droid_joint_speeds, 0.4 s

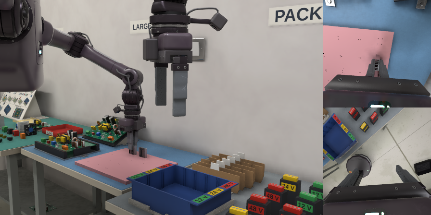R joints -3 126 -1 114 -70 31 120, 389 -424 322, 0 0 -100, 0 -100 0, 110. L joints 75 61 -104 92 -63 -8 63, 445 339 33, 0 0 -100, 84 54 0, 11. Torso joints 807. Base. Camera 230 -999 409, 24 96 -16, 97 -24 0

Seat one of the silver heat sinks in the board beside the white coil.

[0.00, 0.00, 0.00, 0.00, 0.00, 0.00, 0.00, 0.00, 0.10, 0.09, 0.05, 0.13, -0.14, 0.02, -0.05, 0.93, 0.000, 0.000, 0.000, 0.000]
